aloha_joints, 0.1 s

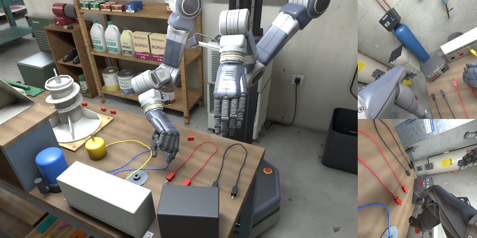R joints 58 20 -55 98 44 -66 -81, 535 -210 90, 54 -16 -83, 36 93 5, 25, tips 16 19 124, 15 75 125, 6 43 74, -10 41 65, -22 40 58. L joints -51 52 26 88 -37 -98 10, 532 -26 251, 0 0 -100, -100 0 0, 96, tips 15 12 123, 21 -106 124, 4 -106 125, -13 -107 122, -28 -104 102. Torso joints 595. Base. Camera 1137 28 675, -79 -23 -57, -23 97 -7
[-0.888, 0.916, 0.448, 1.541, -0.645, -1.709, 0.172, 1.00, 0.015, 0.012, 0.123, 0.021, -0.106, 0.124, 0.004, -0.106, 0.125, -0.013, -0.107, 0.122, -0.028, -0.104, 0.102, 1.007, 0.346, -0.952, 1.713, 0.775, -1.147, -1.409, 0.26, 0.016, 0.019, 0.124, 0.015, 0.075, 0.125, 0.006, 0.043, 0.074, -0.010, 0.041, 0.065, -0.022, 0.040, 0.058, 0.595, 0.000, 0.000, 0.000]

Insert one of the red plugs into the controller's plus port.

[-0.888, 0.916, 0.448, 1.539, -0.646, -1.708, 0.173, 1.00, 0.015, 0.012, 0.123, 0.021, -0.106, 0.124, 0.004, -0.106, 0.125, -0.013, -0.107, 0.122, -0.028, -0.104, 0.102, 1.012, 0.224, -1.000, 1.777, 0.613, -1.137, -1.383, 0.25, 0.016, 0.020, 0.124, 0.015, 0.075, 0.125, 0.006, 0.043, 0.074, -0.010, 0.040, 0.066, -0.022, 0.040, 0.059, 0.595, 0.000, 0.000, 0.000]
